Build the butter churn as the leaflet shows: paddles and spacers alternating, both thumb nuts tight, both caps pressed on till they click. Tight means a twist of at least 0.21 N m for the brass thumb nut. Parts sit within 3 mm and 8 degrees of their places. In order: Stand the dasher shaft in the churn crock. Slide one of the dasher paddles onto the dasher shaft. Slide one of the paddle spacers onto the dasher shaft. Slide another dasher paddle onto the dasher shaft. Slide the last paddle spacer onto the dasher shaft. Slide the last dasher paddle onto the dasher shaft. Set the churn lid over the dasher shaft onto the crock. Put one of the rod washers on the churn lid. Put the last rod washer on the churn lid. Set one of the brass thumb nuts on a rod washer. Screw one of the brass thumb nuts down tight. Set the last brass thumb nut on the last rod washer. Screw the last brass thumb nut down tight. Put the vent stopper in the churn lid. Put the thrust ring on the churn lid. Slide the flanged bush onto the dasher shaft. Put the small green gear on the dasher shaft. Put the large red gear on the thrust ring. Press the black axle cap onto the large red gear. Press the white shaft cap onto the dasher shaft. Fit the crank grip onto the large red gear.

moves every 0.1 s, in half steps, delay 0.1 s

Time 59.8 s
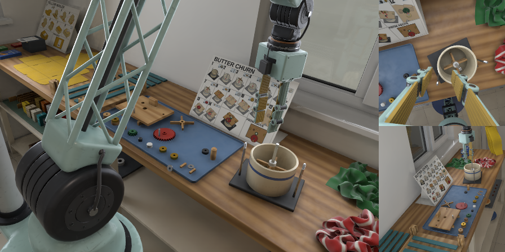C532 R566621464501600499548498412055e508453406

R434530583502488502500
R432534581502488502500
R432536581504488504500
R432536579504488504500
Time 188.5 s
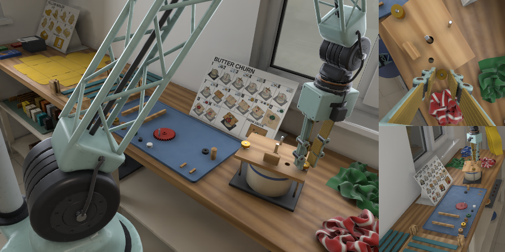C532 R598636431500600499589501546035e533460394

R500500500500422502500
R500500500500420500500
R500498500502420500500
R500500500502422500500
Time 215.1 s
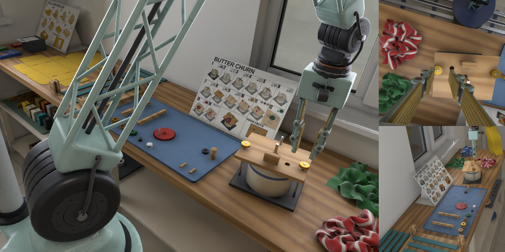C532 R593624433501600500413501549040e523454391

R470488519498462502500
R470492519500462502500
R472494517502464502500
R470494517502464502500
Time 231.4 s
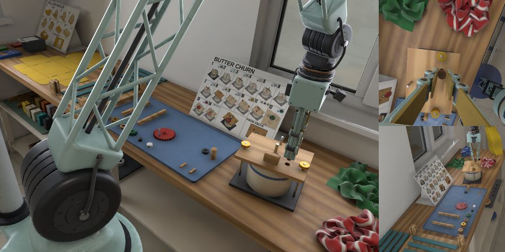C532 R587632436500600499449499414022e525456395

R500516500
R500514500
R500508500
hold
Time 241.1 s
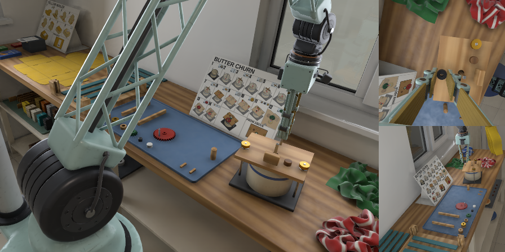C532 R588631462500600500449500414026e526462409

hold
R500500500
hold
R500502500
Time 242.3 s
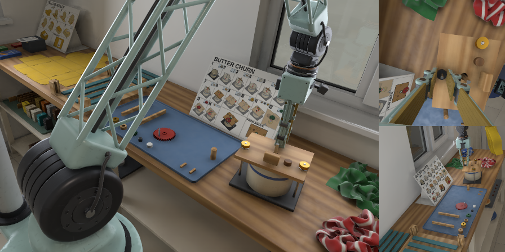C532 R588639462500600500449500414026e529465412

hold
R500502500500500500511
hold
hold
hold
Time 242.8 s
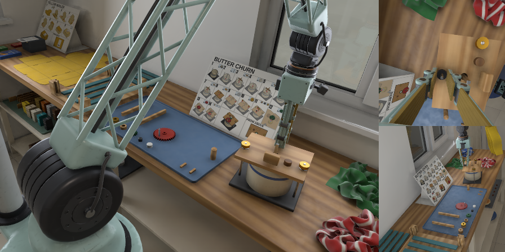C532 R588639462500600500449500414035e529465412

hold
hold
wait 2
R500476500
R496452500
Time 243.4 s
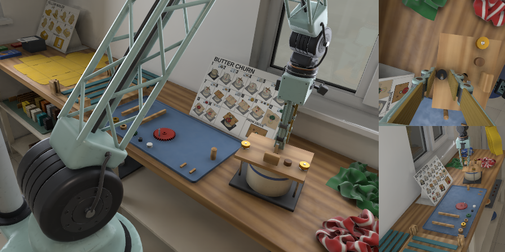C532 R588639462500600500449500414037e529465412

R484426506
R471422515500500500507
R443452528
R413492539498502502500
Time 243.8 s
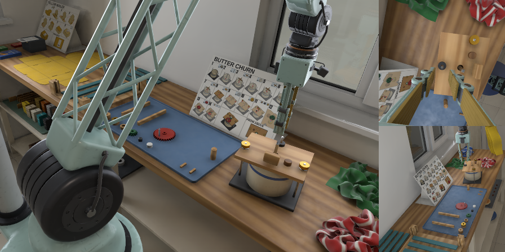C532 R583624464501600500449501414044e521458407

R400516548
R398518547500502502500
R400516544
R400518546
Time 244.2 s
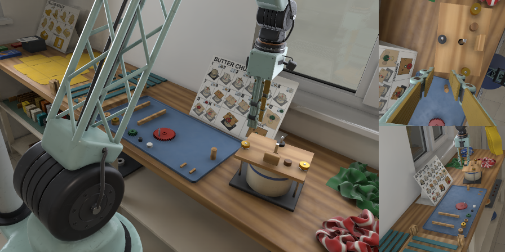C532 R560627475501600500448500415044e508455413

R400518546500502504500
R402518546
R400518546
R398518545502502504500
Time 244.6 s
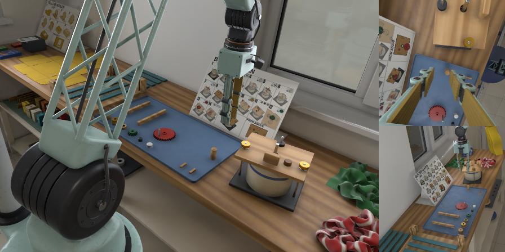C532 R538631484501600499447500415044e498456420

R400518546
R400518546502502504500
R400518546
R400518546
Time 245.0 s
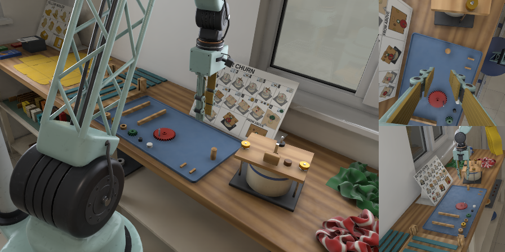C532 R517634494502600499446500416044e487457427

R400520546502502504500
R398520547
R398518545502502504500
R400518544
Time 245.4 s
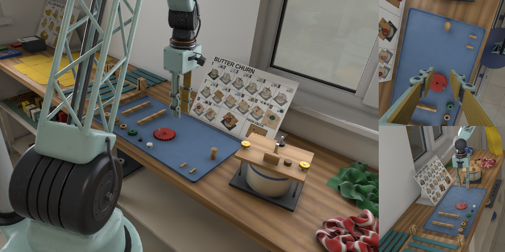C532 R495638504502600499444501417044e476459435

R400518546
R400518546503502506500
R400518546
R400518546502502504500
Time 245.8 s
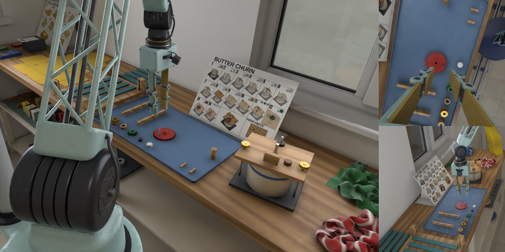C532 R474642513502600499443500418044e465463443

R400520548
R398518547
R400518546502502504500
R400520546
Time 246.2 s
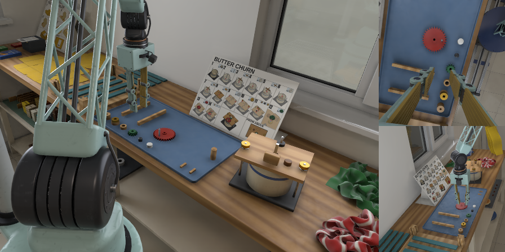C532 R455645521502600499443500418044e455467448

R404526544
R410532541
R429540533
R452544523
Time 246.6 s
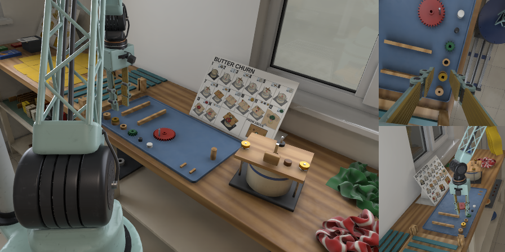C532 R433652531502600499442500419044e441476458

R475540513
R488528505502502504500
R496516502
hold
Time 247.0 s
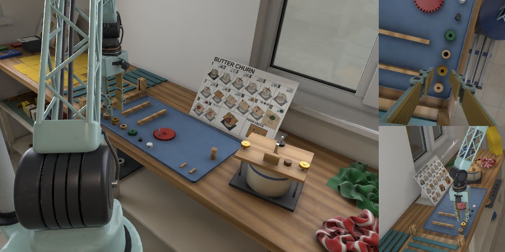C532 R430658533501600499441500419044e439480462

hold
hold
R502518498
R502536496
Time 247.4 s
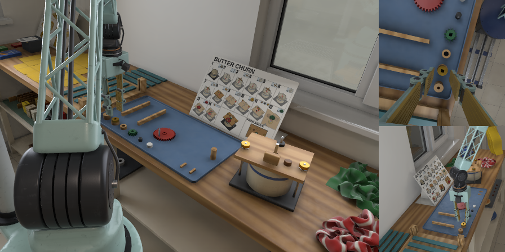C532 R430660532500600500441500419044e439481463

R500538498
R500526498
R500520498
R500518500
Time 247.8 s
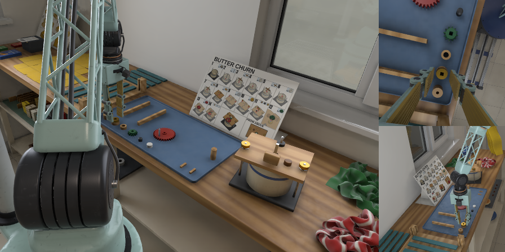C532 R430666532500600500441500419044e439484466

hold
hold
R500500500500500502460
R500500500500500502460
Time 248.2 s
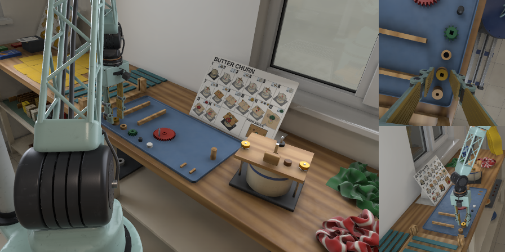C532 R430667532500600500441500419044e439485467

R500500500500500500460
R500500500500500500460
R500500500500500500469
hold
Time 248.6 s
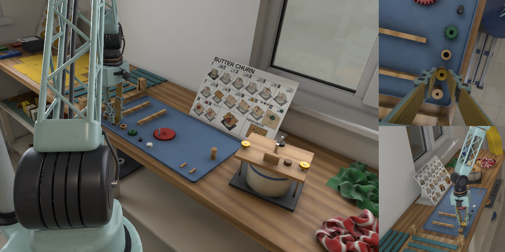C532 R430667532500600500441500419030e439485467

hold
hold
R500490500
R500476500
R502462498
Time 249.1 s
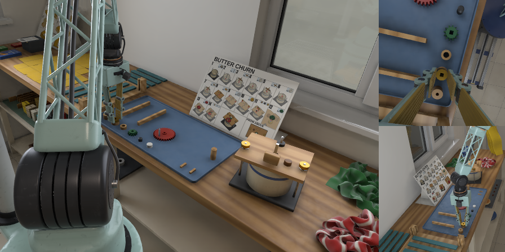C532 R430666532500600500441500419030e439483465

R508452495
R530444483500498500500
R555438470
R576446458498498500500
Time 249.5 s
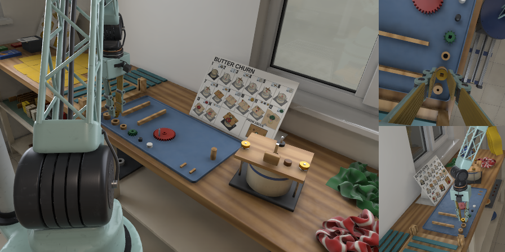C532 R434655530500600501442501418030e444475457

R585460451
R589470449496498498500
R591472449498496498500
R593472446
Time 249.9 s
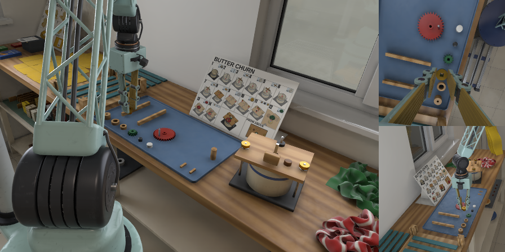C532 R453647519499600501443500418030e456466447

R593472446496498496500
R591472449496498496500
R591474451496496496500
R593474448
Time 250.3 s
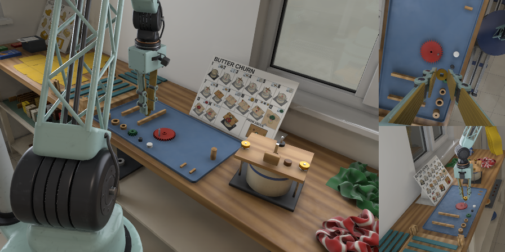C532 R472641508498600501445500416030e467460438

R593474446498498496500
R593472446498496496500
R593472446
R593474448498496496500
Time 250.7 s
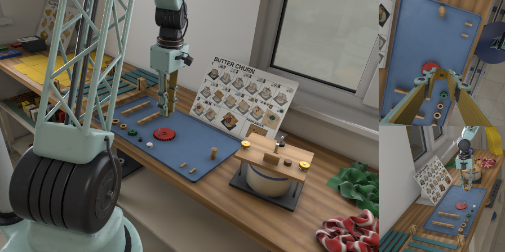C532 R492635497498600501448500415030e477454427

R591474449
R593472448498496496500
R593472448
R593474448496498496500
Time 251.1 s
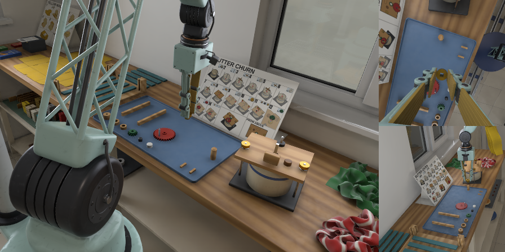C532 R512629486498600502450501413030e486451416

R593474448496496496500
R593472448
R593472448498498496500
R593474448498496496500
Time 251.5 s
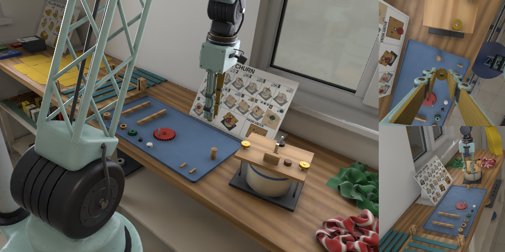C532 R532623475498600501452500412030e494449407

R593474448
R595472448496498496500
R595472448496498496500
R593474448498498496500
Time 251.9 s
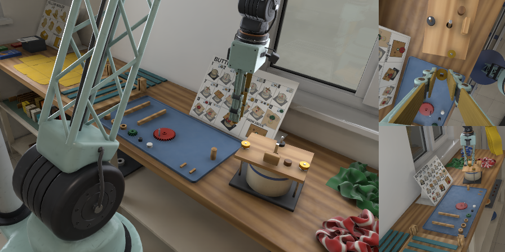C532 R552617464498600501454500411030e501448399

R593474448497498494500
R591476449497498494500
R588482453498498496500
R574494460
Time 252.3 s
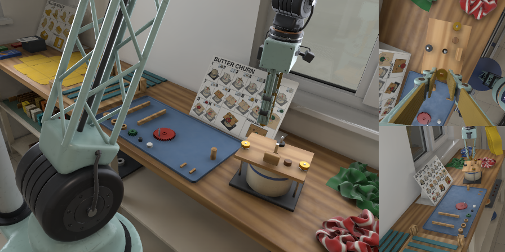C532 R572611453499600501456501410030e508448393

R559506468
R538516480
R519520492498498496500
R506514499
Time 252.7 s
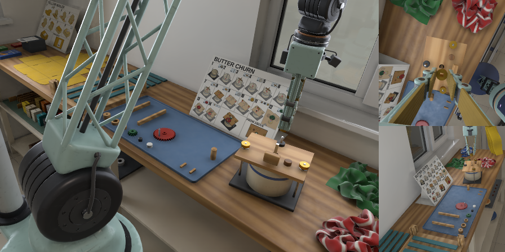C532 R582613447499600501456500410030e514450393

hold
R500498500
hold
hold
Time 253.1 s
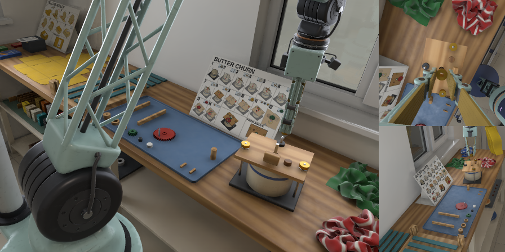C532 R583614447500600500457500410030e513450393

R492516505500502500500
R485532508500504500500
R487542507
R492540503
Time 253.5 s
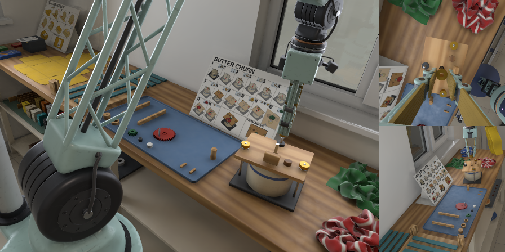C532 R581619448500600500455500411030e515452396

R498532502
R500522500
R498514500
R498512500
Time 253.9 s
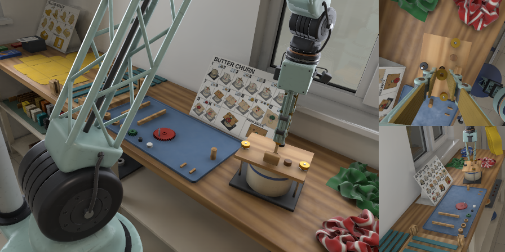C532 R580625448500600500455500411030e518454398

R500508500
hold
R500500500
hold
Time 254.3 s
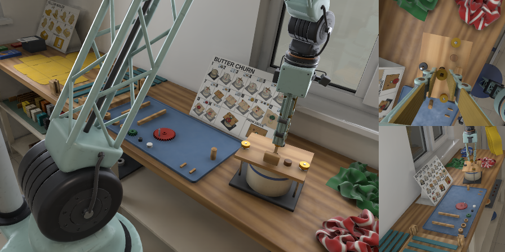C532 R580626448500600500455500411030e519454399

R500502500
R500518500
R500532500
R502540500
R500534500
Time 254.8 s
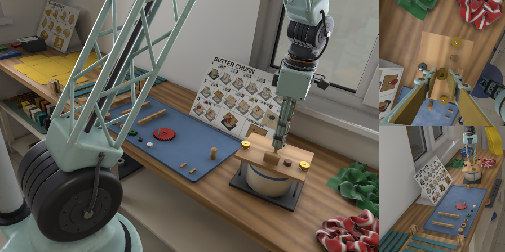C532 R580631448499600500455500411030e522457401

R500526500
R500520500
R500516500
R500514500
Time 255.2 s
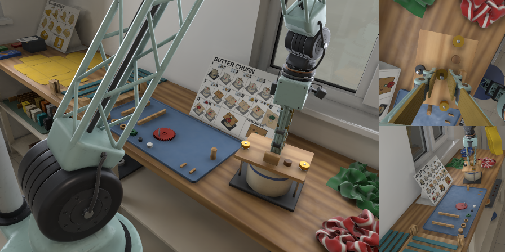C532 R580637448500600500455500411030e525459403

R500508500
hold
hold
R500500500
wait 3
R500500500500500500512
hold
hold
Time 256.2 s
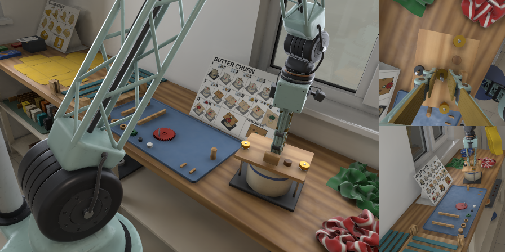C532 R580638448500600500455500411030e525459404

hold
hold
hold
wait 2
R500478500
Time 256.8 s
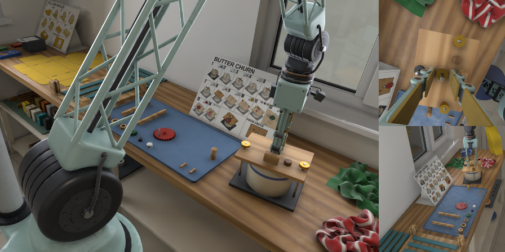C532 R580638448500600500455500411042e525459404

R498454500
R486428503
R475422515500500500510
R447448530
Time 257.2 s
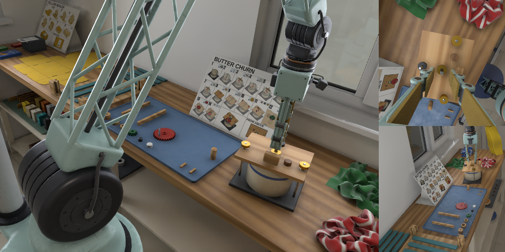C532 R578625449500600501455501411044e516453398

R420484542
R405512552
R403518552
R405520550
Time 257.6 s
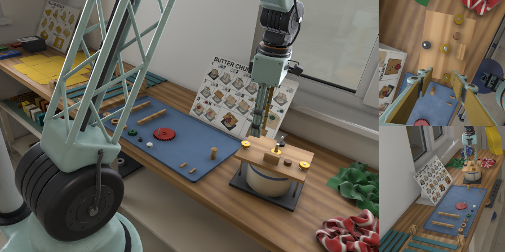C532 R559625459501600499455500411052e506451403

R405522550
R405524550
R405524550
R405524550
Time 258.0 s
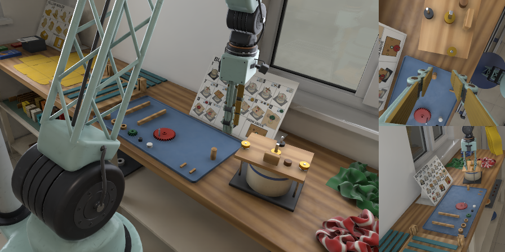C532 R539630470502600499455500411052e497451411

R403526550
R405528550503498506500
R405526550
R405526550
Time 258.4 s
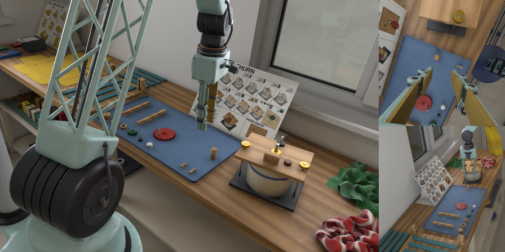C532 R518635480501600499456500410052e488453420

R405526552502500504500
R405528550
R405526550
R405526550
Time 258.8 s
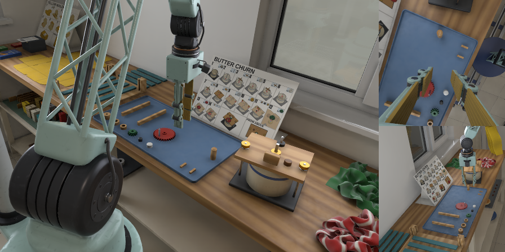C532 R498640490502600499456500410052e478457430

R405526550502498504500
R405528550
R405526550
R405526552
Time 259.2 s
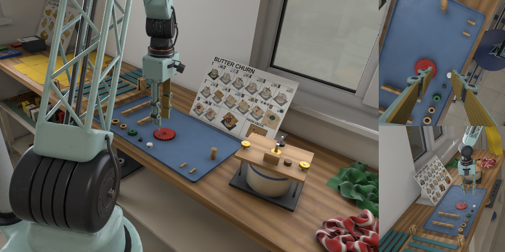C532 R477646501502600499456500410052e467461440

R407528550
R410534547
R416540545
R435544535
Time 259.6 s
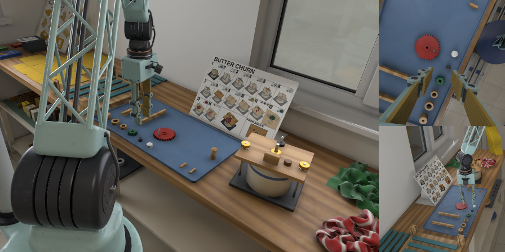C532 R458653511502600498456499410052e456468450

R456546523
R477540512
R488530505
R496516502
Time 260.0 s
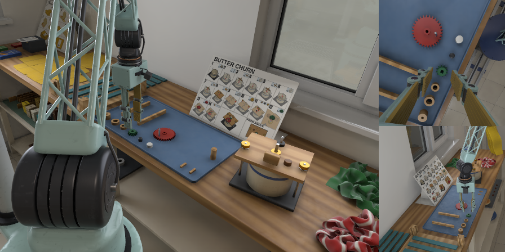C532 R452661514501600499456499410052e452474456

hold
hold
R500514500
R500528498
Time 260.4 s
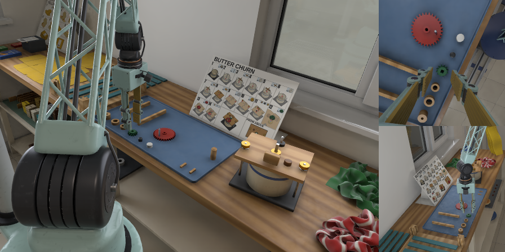C532 R452663514500600500456500410052e453475457

R500532498
R500526498
R500520500
R500516500
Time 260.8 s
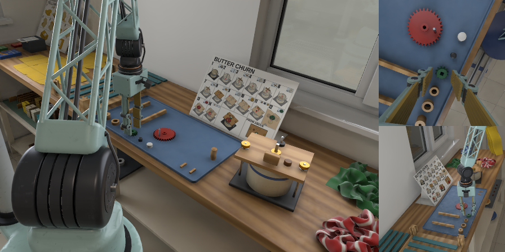C532 R452669514500600500456500410052e453478461

R500514498
R500512500
R500508500
hold
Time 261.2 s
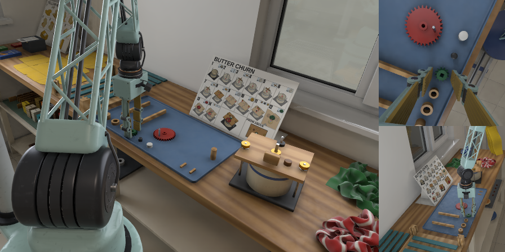C532 R452671514500600500456500410052e453480463

R500500500502500500460
R500500500502500500460
R500500500500500500460
R500500500500500500460
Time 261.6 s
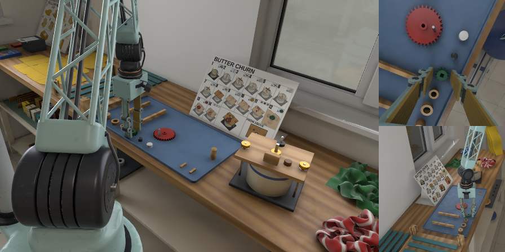C532 R452671513500600500456500410039e453480463

R500500500500500500461
hold
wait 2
R502478500
R508456495500504500500
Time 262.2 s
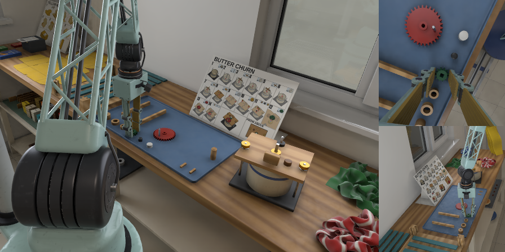C532 R452671513500600500456500410038e453479462

R526436483500510500500
R548434475498516500500
R569442463498522502500
R580454456498524500500
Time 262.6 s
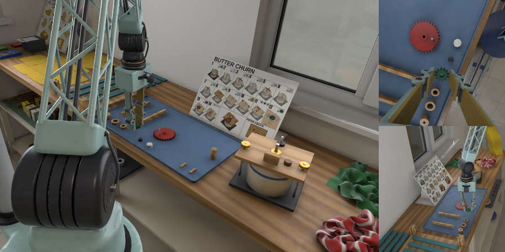C532 R459657510500600501448501414038e459468450

R587462451498526498500
R589464451496528498500
R589468451496528498500
R589468449496530498500
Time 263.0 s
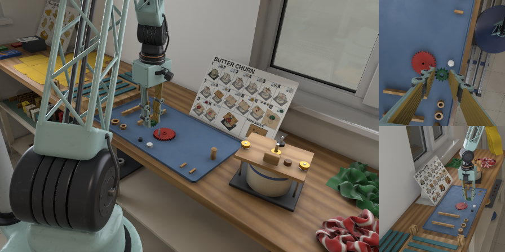C532 R478649499498600502432500426038e471461439

R589468449498530496500
R589466451498532496500
R587468451496532496500
R589468451496532496500
